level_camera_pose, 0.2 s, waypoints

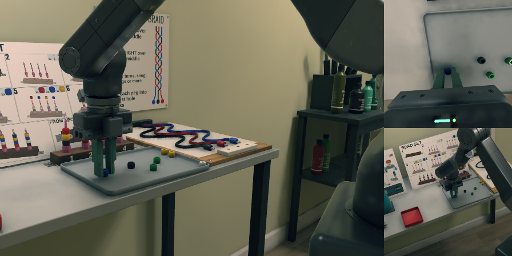R -174 247 746, 0 100 0, 70 0 71, 16. Camera 272, 1 20 98, 100 -3 0
R456562436500600500570500571016

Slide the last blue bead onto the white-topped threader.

R456555441500600500570500571012
